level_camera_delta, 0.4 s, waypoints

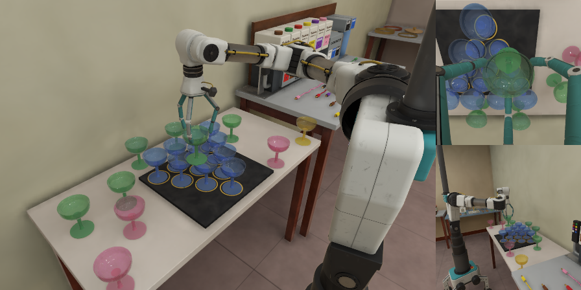R -73 512 859, 0 100 -1, -95 0 -30, 87, tips 0 -49 199, 43 25 200, -43 25 199. Base. Camera 771, 0 55 84, 100 0 0

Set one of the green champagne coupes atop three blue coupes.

R518492658501500500485t500505499i494497500m505496499 B500500500
